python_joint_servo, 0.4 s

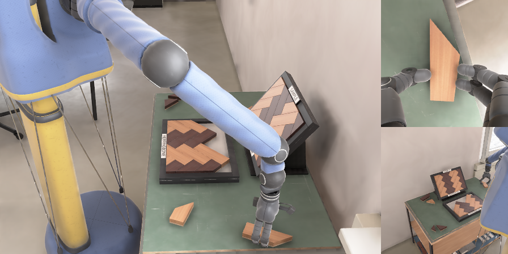R joints 81 99 -126 80 -45 9 -136, 279 -975 35, 1 1 -100, -86 -50 -1, 46, tips 0 -36 159, 15 32 160, -15 32 160. Torso joints 848. Base. Camera -470 -1571 1094, 49 67 -55, 81 -59 0
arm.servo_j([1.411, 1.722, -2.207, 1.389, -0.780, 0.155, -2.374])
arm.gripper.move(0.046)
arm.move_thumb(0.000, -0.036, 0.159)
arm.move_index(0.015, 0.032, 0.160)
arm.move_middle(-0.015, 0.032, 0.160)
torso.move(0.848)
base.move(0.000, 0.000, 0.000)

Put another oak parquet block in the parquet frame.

arm.servo_j([1.411, 1.739, -2.175, 1.402, -0.811, 0.144, -2.385])
arm.gripper.move(0.031)
arm.move_thumb(0.000, -0.032, 0.158)
arm.move_index(0.015, 0.030, 0.160)
arm.move_middle(-0.015, 0.030, 0.160)
